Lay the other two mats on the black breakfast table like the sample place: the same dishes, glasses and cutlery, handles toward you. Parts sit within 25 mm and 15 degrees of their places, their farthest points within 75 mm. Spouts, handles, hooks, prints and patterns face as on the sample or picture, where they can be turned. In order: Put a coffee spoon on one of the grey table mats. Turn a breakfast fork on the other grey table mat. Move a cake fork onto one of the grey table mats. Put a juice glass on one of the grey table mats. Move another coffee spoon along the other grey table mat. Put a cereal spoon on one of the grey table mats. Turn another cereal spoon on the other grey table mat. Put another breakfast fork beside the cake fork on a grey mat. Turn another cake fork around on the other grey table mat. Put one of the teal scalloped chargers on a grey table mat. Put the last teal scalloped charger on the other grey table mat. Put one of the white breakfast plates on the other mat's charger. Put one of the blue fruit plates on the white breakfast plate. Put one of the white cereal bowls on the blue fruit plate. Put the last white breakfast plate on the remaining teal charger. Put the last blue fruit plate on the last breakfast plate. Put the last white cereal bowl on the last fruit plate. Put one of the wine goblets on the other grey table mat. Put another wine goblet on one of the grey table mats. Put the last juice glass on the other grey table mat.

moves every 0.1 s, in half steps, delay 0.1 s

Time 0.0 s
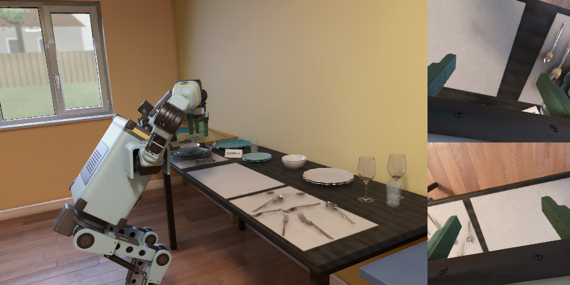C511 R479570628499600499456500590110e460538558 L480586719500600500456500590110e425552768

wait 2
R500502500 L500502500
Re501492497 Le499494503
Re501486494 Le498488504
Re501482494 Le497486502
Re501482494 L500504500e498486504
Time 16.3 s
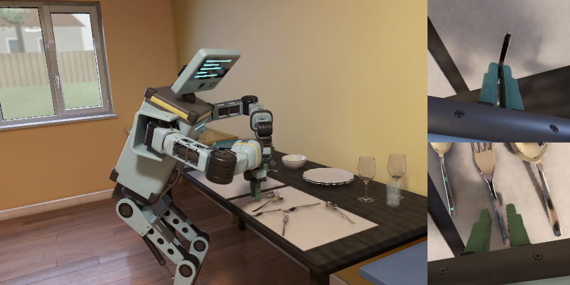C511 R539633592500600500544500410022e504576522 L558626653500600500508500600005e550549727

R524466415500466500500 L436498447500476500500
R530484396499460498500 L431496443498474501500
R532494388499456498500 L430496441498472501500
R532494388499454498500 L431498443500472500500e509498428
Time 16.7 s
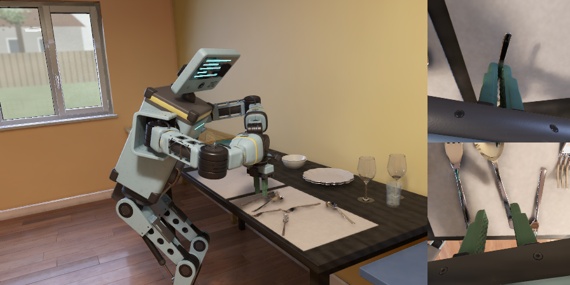C511 R545625572500600500567500426032e493569511 L543625640500600500488500599005e554549712

R532494388497456499500 L431498443500474500500e506496425
R532494388497456499500 L431496443500474500500e502496423
R531496391499456498500 L435496448500474500500
R531492398499458498500 L443496452498478501500
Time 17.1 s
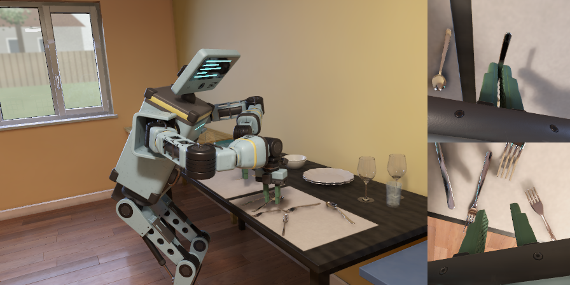C511 R551625550500600500586500448032e487567506 L529625629500600500471500596005e555548699

R523498418498466501500 L455500463498482501500
R517496440499476498500 L466498472500486500500
R509498467499486498500 L483498485500492500500
hold
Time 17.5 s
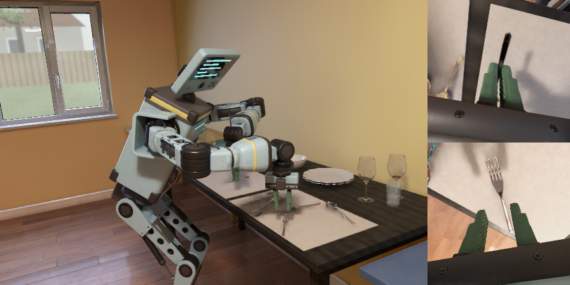C511 R557623532500600501596500472032e484565504 L519624621500600500457500590005e554549687

hold
hold
hold
hold
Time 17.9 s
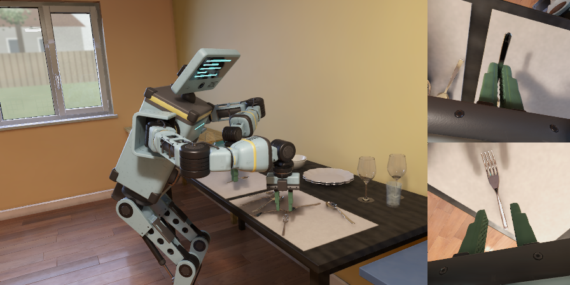C511 R557623530500600500597500474032e484565504 L518624620500600500456500590005e554549686

R496512488500502500500 L499522503
R492526479 L501544504
R494542480498502501500 L499550503
R495548486498502501500 L501544502
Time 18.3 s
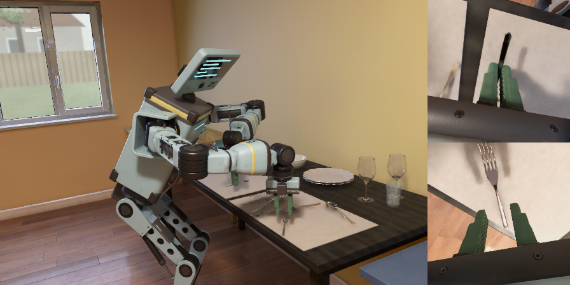C511 R556627528500600500596500473032e482566504 L518630621500600500456500590005e554552686

R498544494 L501536502
R501536497e501506502 L500528500
R500528500 L500518500
R500520500 L500512500
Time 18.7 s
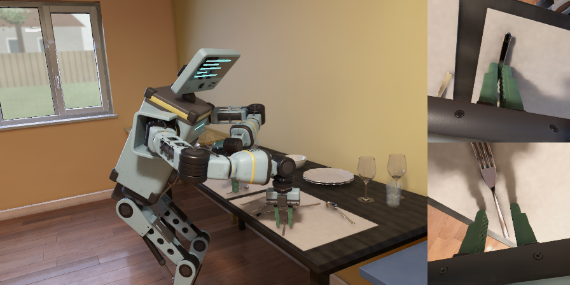C511 R556636526499600500596500472032e482569504 L518637621500600500456500590005e554557685

R498512501 L500508500
Le498494494
hold
R500500500500500500468 L500498500500502500517
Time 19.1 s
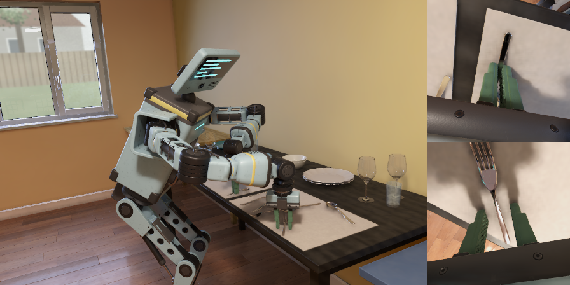C511 R555638526500600500596500472032e482570504 L518639621500600500457500590005e554557685

hold
L500500500500500500500
L500500500
hold
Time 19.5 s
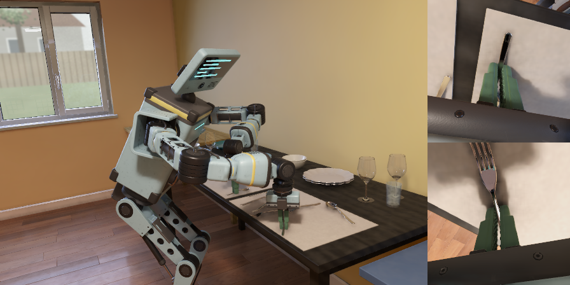C511 R555639526500600500596500472006e482570504 L518639621500600500457500590009e554557685

hold
hold
hold
hold
R500482500 L501478502
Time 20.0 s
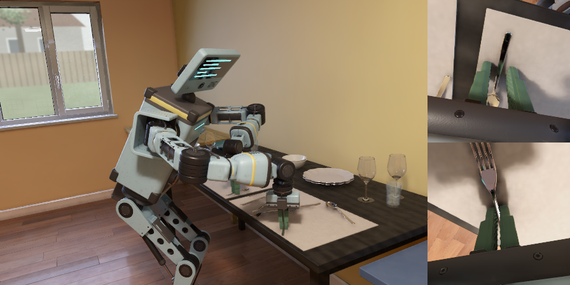C511 R555639526500600500596500472006e482570504 L518639621500600500457500590022e554557685

R499466503500502500500 L506456505502500499540
R495454521500506500500 L532444524502498496540
R490452541500512500500 L561446545503494493540
R482464569502518499500 L586458564504494492540
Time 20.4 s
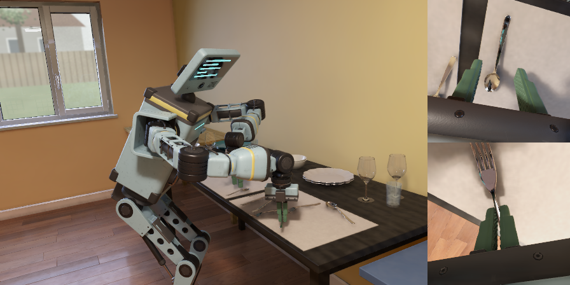C511 R555631529500600499595500469006e482568504 L523629624502600501456500590052e554552689

R475482590503524501500 L600472574506494491531
R473494601501528502500 L604478579506492491500
R474496603501530502500 L605480578505492489500e489476586
R474496603501528502500e518502509 L605480578506492488500e485476576
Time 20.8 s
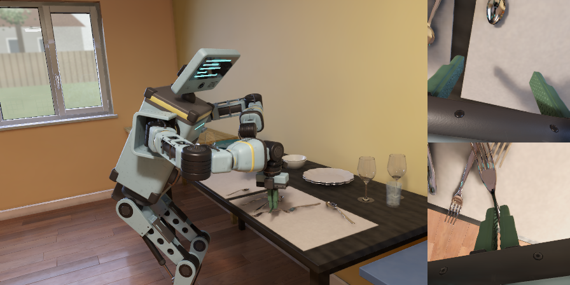C511 R549627549500600499588500452006e484567505 L545623641509600505451500587090e554546709

R473496601501528502500e539504524 L605478578506492488500e483482570
R473496601501530502500 L604480579508492490500e481486564
R473496601501530502500 L605478578506492491500
R474494603501528502500 L605478578506492491500
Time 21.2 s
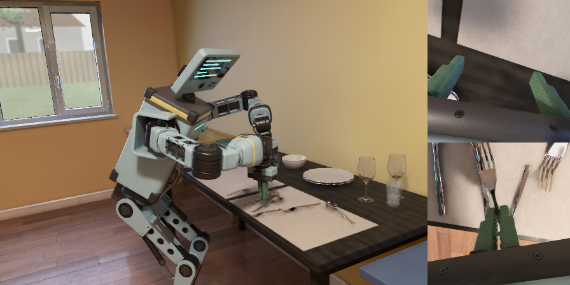C511 R543626571500600499575500434006e493569510 L568618658516598510446500584090e550541725

R473496601501528502500 L605478578508492490500
R473496601503528501500 L604478579508492490500
R473496601503530501500 L604478579506492488500e489492522
R473496601501530502500 L604478579506492488500
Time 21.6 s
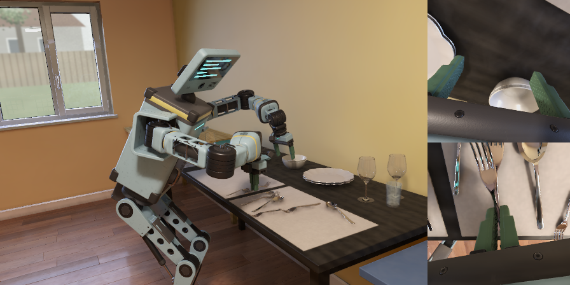C511 R537625594500600500559500419006e504572521 L591613676522596516441500581090e547541734

R473496601501528502500 L605478578508494490500
R472496600500528500500e550508579 L605482578508494490500
R474496599500528500500e547504585 L604480576508492490500
R476496595501528502500 L601478576508492490500
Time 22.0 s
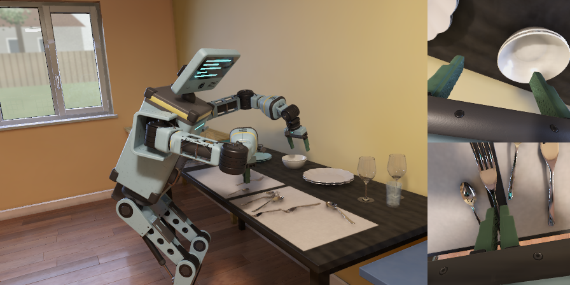C511 R531624616500600500540500408006e515575538 L615609694528593523437500577090e546541735

R477496589501526502500 L598478571508494490500
R481496571500520500500 L580484559507494493500
R486498554500514500500 L560488541505496494500
R492498527503508501500 L533492519
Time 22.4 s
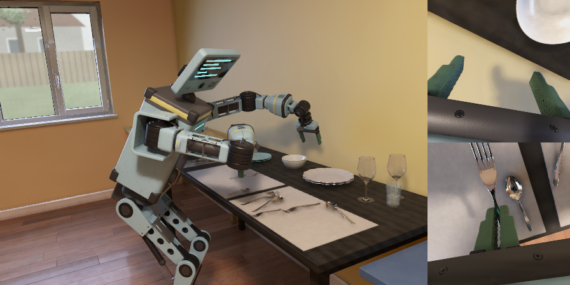C511 R526623635500600500523500403006e523576558 L635604710531590529433500574090e549544728

L509498503
R500500500500500500500
R500500500
hold
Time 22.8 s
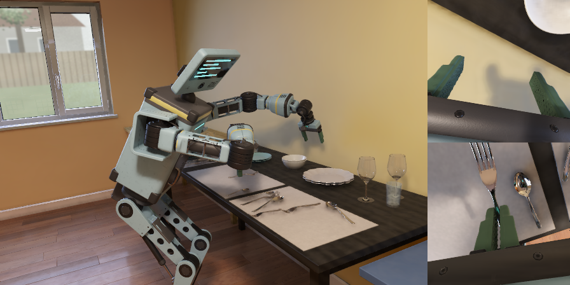C511 R525623636500600500521500402006e523577559 L636604710532590530433500574090e550544728

hold
B499501501
B495504503
B490509505
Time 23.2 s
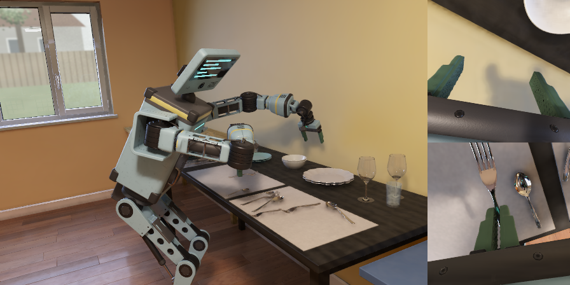C511 R525623636500600500522500402006e523577559 L636604711532590530433500574090e549544728

B485515508
B481519510
B477523513
B473527515
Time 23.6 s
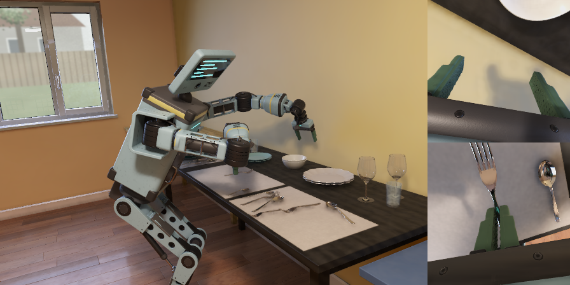C511 R520623647500600500524500403006e520577568 L629604724531590531431500572090e543544737

B469530517
B466532518
B465533519
B464535520
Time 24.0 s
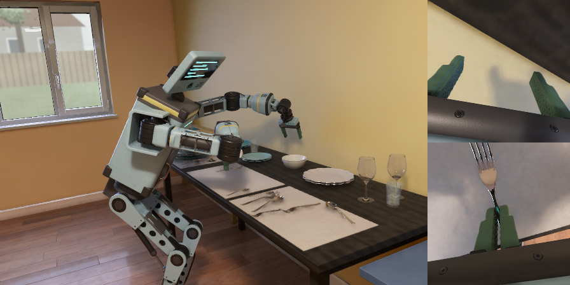C511 R507623670500600500530500405006e511577593 L611604754530590532426500568090e523544764

B463536521
B462535521
B463535520
B465534519
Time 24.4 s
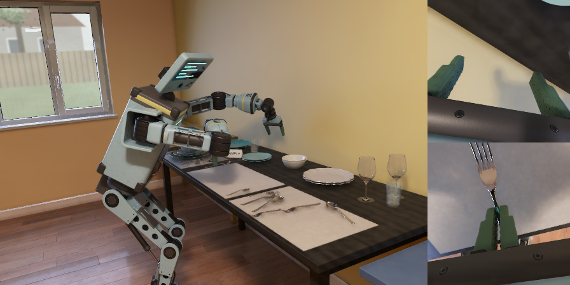C511 R494623691500600500536500407006e504577611 L593604780528590534423500563090e507544782

B467531518
B470529517
B473526515
B477522513
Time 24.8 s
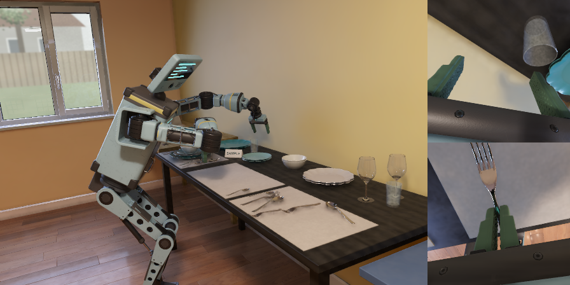C511 R480623710500600500541500409006e494577631 L574604805526590535419500559090e488544802

B481518510
B486514508
B491509505
B496504503
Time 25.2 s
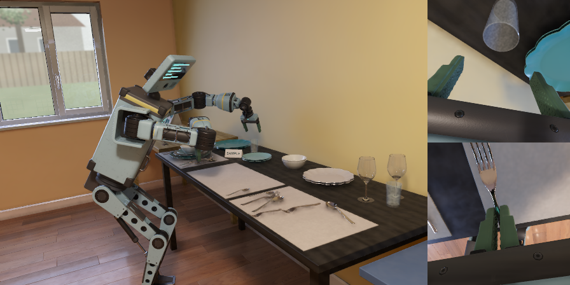C511 R472623720500600500543500410006e488577643 L563604818525590536418500557090e476544814

hold
hold
hold
hold
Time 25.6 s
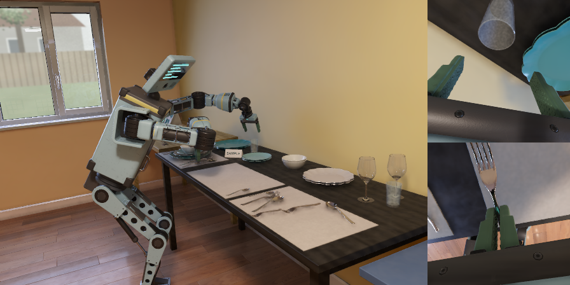C511 R472623720500600500544500410006e487577645 L563604818525590536417500556090e474544815

R504522499 L509522499
R512544499 L517548496
R512552499500502500500 L515574494
R506546498 L509584499
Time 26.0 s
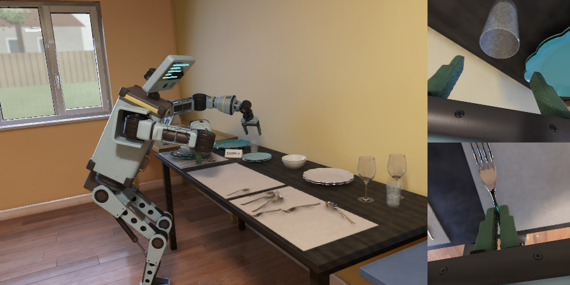C511 R473629720500600500543500410006e487579644 L565611818524590536417500556090e476547813

R502536499 L503578501
R500528500 L500560500
R500520500 L499542498
R500514500 L500530500
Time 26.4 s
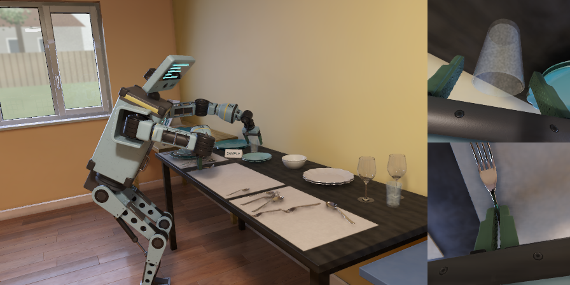C511 R474637720500600500543500410006e485583643 L565626818524590536417500556090e478556810

L500516500
L500504500
R500500500
R500500500500500500516 L500500500500500500460
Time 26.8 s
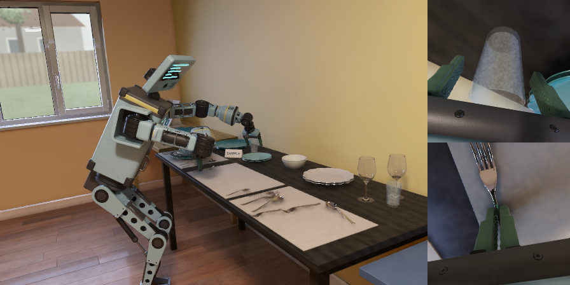C511 R474638720500600500543500410006e485584643 L565629817525590536417500556090e478558810

L500500500500500500460
L500500500500500500467
hold
hold
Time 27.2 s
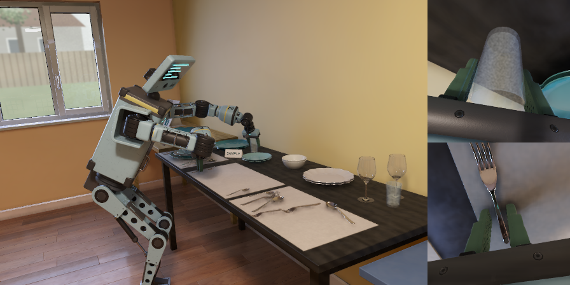C511 R474638720500600500543500410022e485584643 L565629817525590536417500557056e478558810

hold
L500500500500500500492
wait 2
R500482500 L500478500
R504462495500500500510 L498454497500496500500
R518450473500502500500 L486430480500482500500
R534452447500504500500 L473424458500468500500
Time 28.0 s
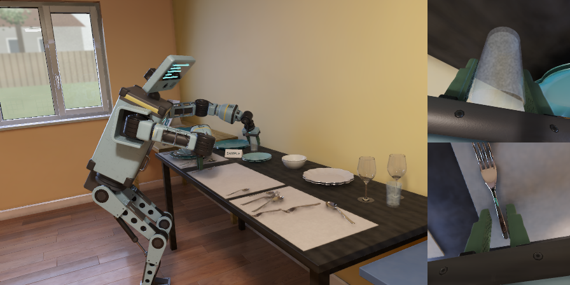C511 R474634720500600500543500410027e486582643 L565625817524590537417500555055e478556810

R551470423500506500500 L466440441500458500500
R563486408500506500500 L460464433500450500500
R567496400500508500500 L458482429500446500500
R568496402500508500500 L457490428498444501500
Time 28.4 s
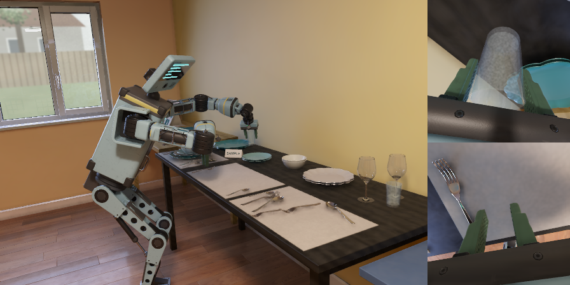C511 R485627704500600500539500408032e485577627 L558612806513590542404500528055e479548807

R566496403499508498500 L457494428498444501500e519490453
R568496402499508498500 L457494428501446502500e514496456
R567496400500508500500e469480431 L456492426500446500500e513500459
R567496400500506500500e468476437 L456496426498446501500
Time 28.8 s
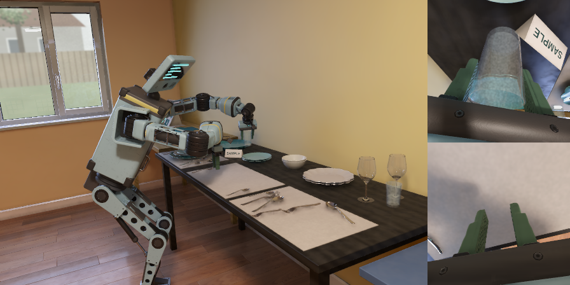C511 R500626683500600500533500406032e479574608 L549610790495590544401501486055e483546798

R568496402499506498500e469484448 L457494428498446501500
R567498400497508499500e473490458 L457496428500444500500
R568496402499508498500e475490464 L460492425500444500500
R568496402499508498500e479488470 L459494424500446500500
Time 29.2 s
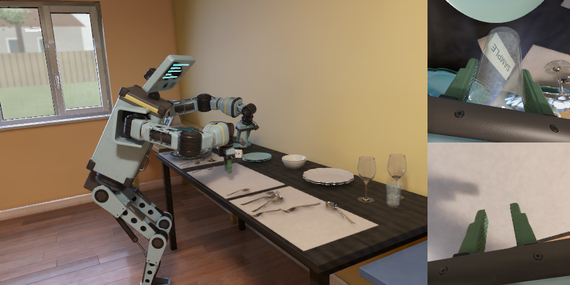C511 R515625661500600500528500404032e472571596 L539609774477590537415500447055e485547791

R565496401499508498500 L459492424500446500500
R565496401500508500500 L458494425498446501500
R568496402500508500500 L460494425498446501500
R566498403499508498500 L462496424500446500500
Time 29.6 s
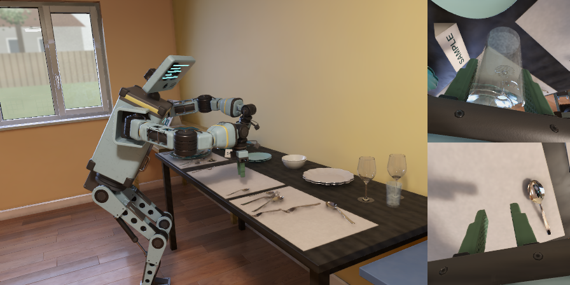C511 R532624637499600501522501402032e469568591 L529607755463590522448500415055e486548786

R565496404499508498500 L462500424500446500500
R561496409499506498500 L465506429500448500500
R551496426499506498500 L473526448500460500500
R537498448 L483540465498476501500
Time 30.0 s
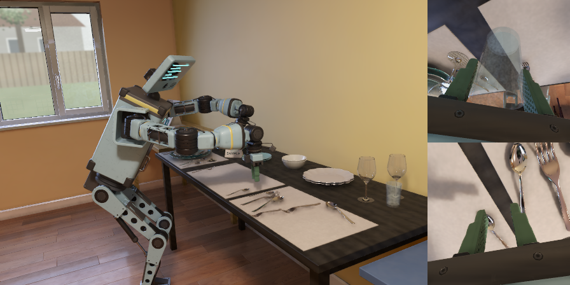C511 R544624618500600501517501401032e471567593 L522608740458590509481500402055e486549785

R521500474497502499500 L493530486498488501500
hold
L500500500
hold
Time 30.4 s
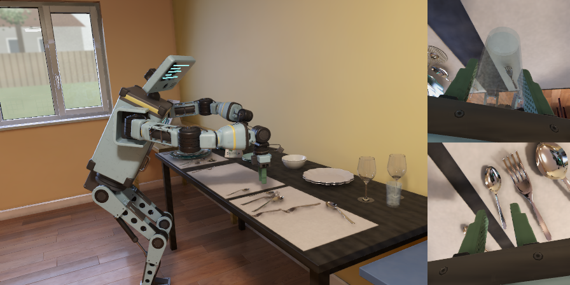C511 R549623611499600500515500401032e473567596 L520614736456590503492500400055e487553785

hold
hold
R486510500500502500500 L497522499
R471522501502502499500 L494542499502500499500
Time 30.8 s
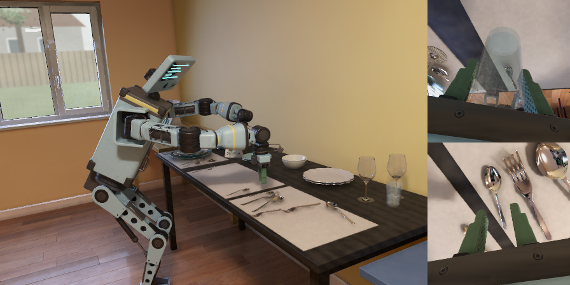C511 R549623611500600500515500401032e473567596 L520614736457590503492500400055e487553785

R473538499502502499500 L494550499
R481548501500502500500 L499544498
R491548501 L501538502
R497538499 L501528502
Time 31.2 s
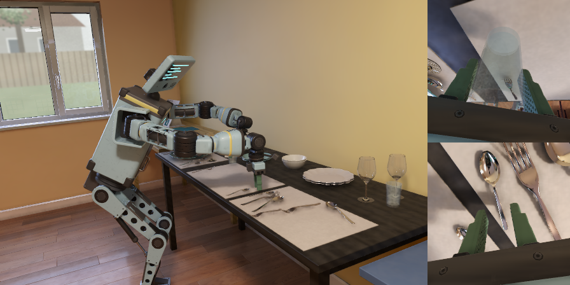C511 R544633611500600500513500401032e469571591 L519626735457590504492500400055e487559784

R500530500 L500518500
R500522500 L500512500
R500512500
hold
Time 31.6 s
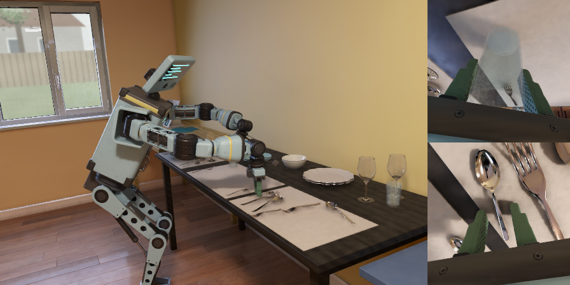C511 R543638611500600500513500401032e469573592 L519629736457590504492500400056e487560784

hold
R500500500500500500468 L500502500500502500523
hold
hold
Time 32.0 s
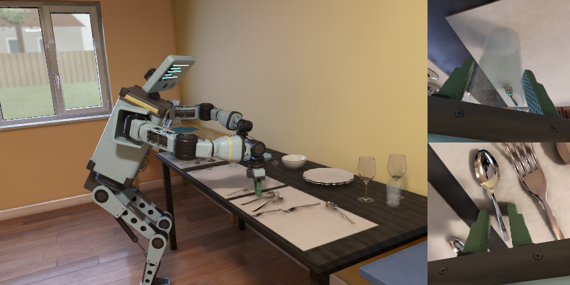C511 R543639611500600500513500401018e469573592 L519629736457590504491500400072e487560784

hold
hold
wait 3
R500490500 L500482500e502484499
R500478500 L500462500
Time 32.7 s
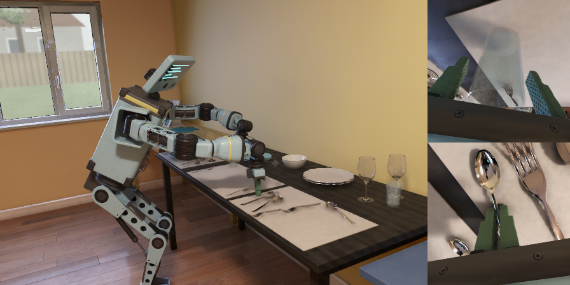C511 R543639611500600500513500401005e469573592 L519629736457590504491500400078e487561784

R501470502 L500440500
R501466504500496500500 L497430495500496500460
R506458513500490500500 L494432470499478491460
R514454520500482500500 L490446446500460483461
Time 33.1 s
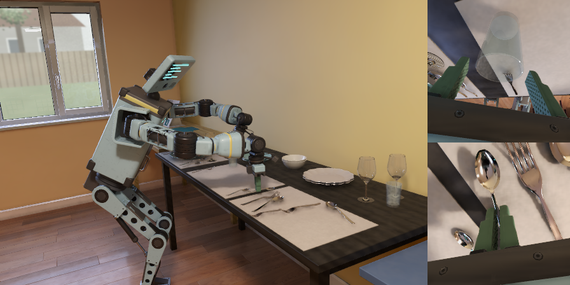C511 R544633612500600500514500401005e469571591 L519617735457590503493500400070e487553785

R518464526500476500500 L488472433502452479500
R518476529500474500500 L488496433504450478500
R515486526500476500500 L490504444505456482500
R515488521500480500500 L493502459504468488500
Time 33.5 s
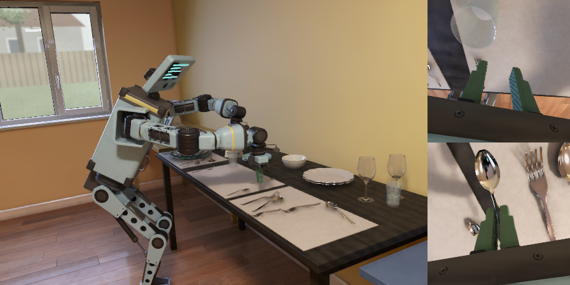C511 R547624618500600500533500405005e473567596 L516610720474596493530501405031e486546786

R508494511 L496502476501482494500
R502498503 L498502494501494497500
hold
R500500500500498500500 L500500500
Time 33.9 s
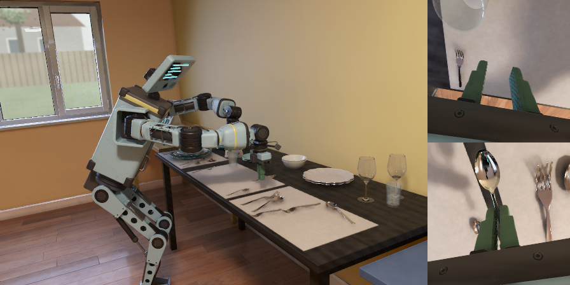C511 R549623620500600500539500408005e474567598 L515611716479597491541500409031e486545786

hold
L500500500
hold
B502498499
B504494498
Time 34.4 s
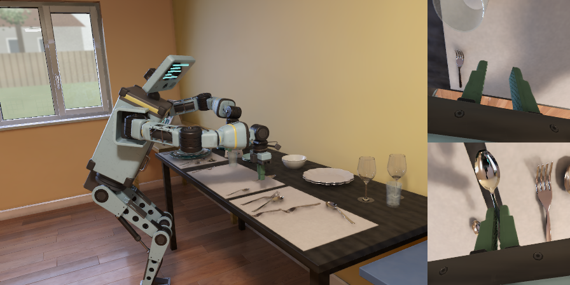C511 R549623620500600500540500408005e474567598 L515611716480598491541500409031e486545786

B506491496
B508487495
B510483494
B512480493
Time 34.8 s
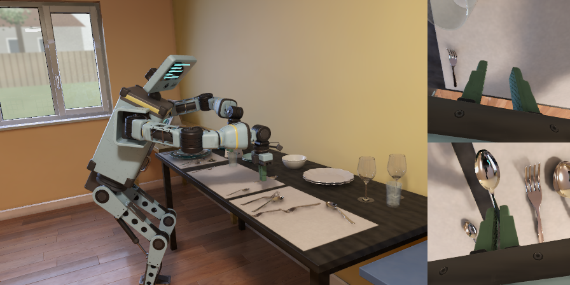C511 R550623615500600500539500408005e476567593 L518611711479597491540500408031e489545781

B514477491
B516474490
B518472489
B519469488
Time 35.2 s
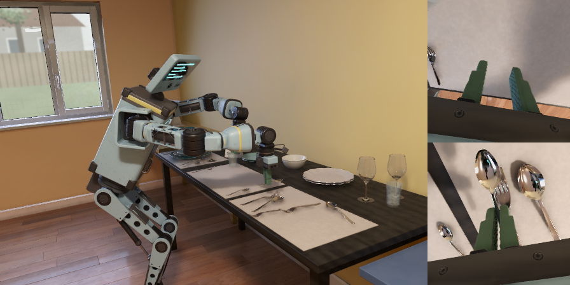C511 R554623600500600500536500407005e479567581 L524611698479597492537500407031e497545768

B520467487
B522465486
B523464486
B523463485
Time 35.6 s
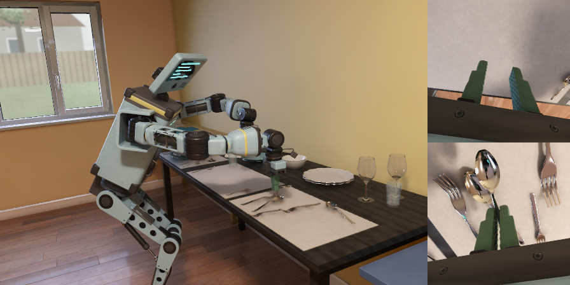C511 R559623579500600500532500405005e483567563 L533611678479598493534500406031e509545749

B523462485
B523462485
B523462485
B523462485
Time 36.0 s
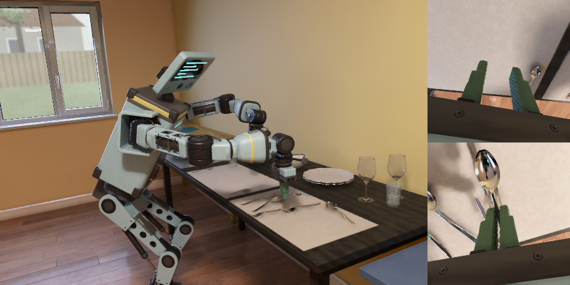C511 R563623552500600500527500404005e487567537 L543611651479597494529500404031e524545721

B523463486
B522464487
B521466487
B520468487
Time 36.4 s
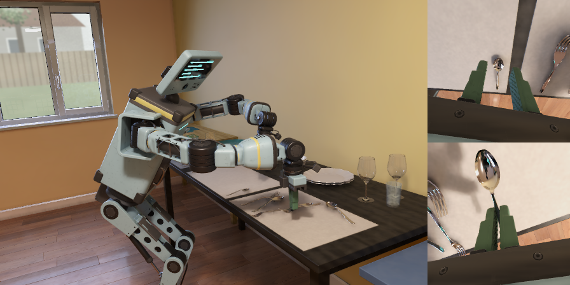C511 R567623528500600500523500403005e490567516 L550611629478597495524500403031e534545699

B519470488
B517473489
B515476490
B513478492
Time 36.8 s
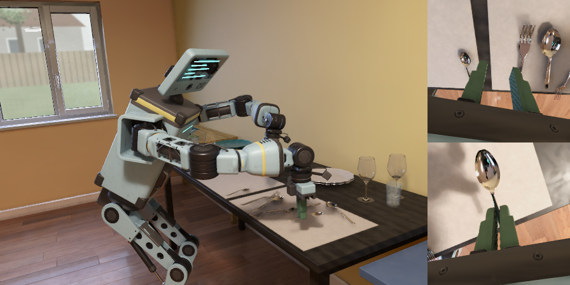C511 R568623509500600501520501402005e491567501 L555611610478597496521501402031e542545682

B512481493
B510485494
B507489495
B505492497
